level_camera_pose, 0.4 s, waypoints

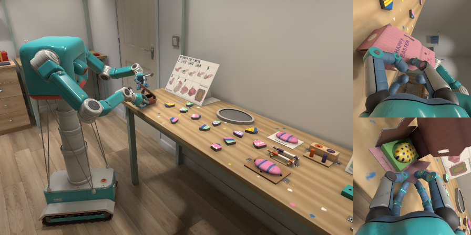R -198 581 1467, 52 50 69, 83 -10 -55, 17, tips 0 -15 123, 15 0 124, 0 15 124, -16 0 123. L -220 502 1565, 31 32 -89, 61 -79 -7, 6, tips 0 0 123, 19 0 91, 0 -20 91, -19 0 90. Base. Camera 615, 1 42 91, 100 -1 0
R451645617552550569583490445017t500500500i500500500m500500500r500500500 L445625641531532411561421493006t500500500i500500500m500500500r500500500 B500500500

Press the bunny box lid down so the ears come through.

R450645617553549569582490444000t500508499i491500499m500490499r509500499 L445626641531532411561421493006t500499500r500500501
